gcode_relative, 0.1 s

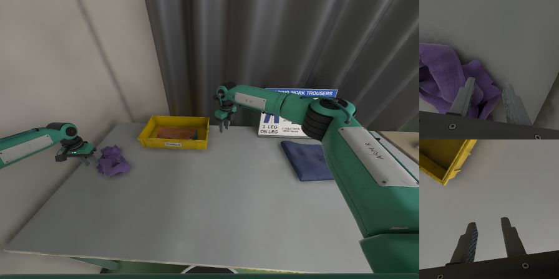R 744 -78 162, 0 0 -100, 69 -72 0, 34. L 589 598 61, -1 -1 -100, 0 100 -1, 40. Base. Head 0 42. Camera 140 2 632, 74 0 -67, 0 -100 0

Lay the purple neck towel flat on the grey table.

T2 G91 G1 X0.0 Y-0.2 Z-6.9 A-0.1 B0.0 C0.0 S39.7
